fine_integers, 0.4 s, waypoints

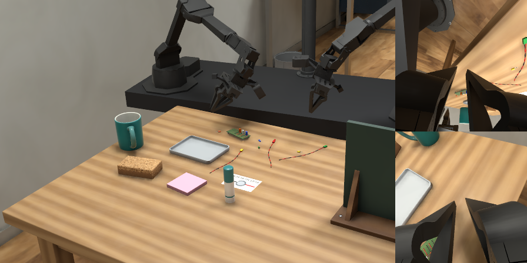R 372 -115 65, 36 -48 -80, -81 -58 -1, 17. L 298 176 75, 16 -37 -91, 96 26 6, 16. Camera 1861 678 791, -78 -45 -43, -47 88 -7
37179,-11525,6459,24326,-12606,8210,1663,29816,17561,7490,16991,21783,-2839,1561

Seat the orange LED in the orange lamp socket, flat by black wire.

38561,-7528,4910,24279,-12534,8193,1658,29837,17599,7458,17014,21764,-2801,1560
